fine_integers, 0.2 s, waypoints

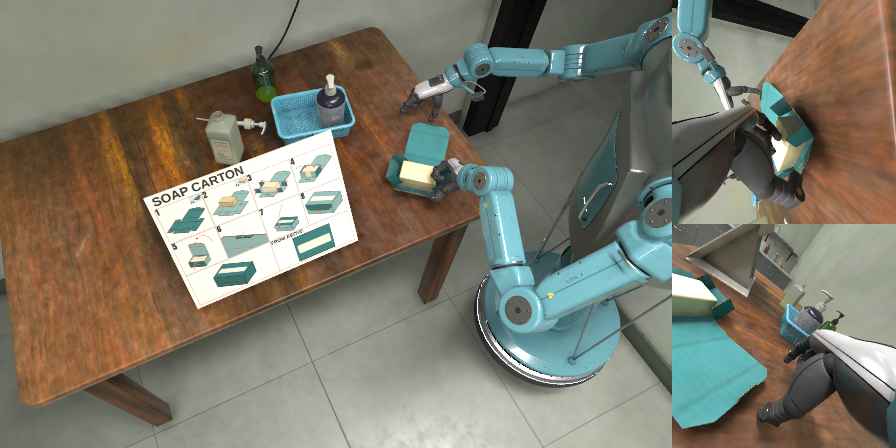R 588 -210 36, 19 18 -97, 90 35 25, 52, tips 15 1 124, 15 93 125, 6 44 74. L 493 30 48, 61 16 -77, -16 98 8, 36, tips 16 -12 113, 15 -83 113, 6 -44 74. Base. Camera 483 803 1083, 17 -49 -86, -95 -32 -1
58801,-20971,3583,17053,25334,3951,5175,1534,128,12420,1499,9251,12524,643,4354,7396,49309,3014,4814,-1603,24572,1689,3641,1552,-1164,11269,1507,-8258,11330,611,-4352,7445,0,0,0

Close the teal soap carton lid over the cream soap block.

59218,-21063,2585,18825,24639,4627,5130,1509,126,12414,1480,9181,12505,641,4355,7406,49245,3227,3852,-1495,24703,2009,3914,1543,-1156,11267,1804,-8592,11528,612,-4354,7458,12,-47,6
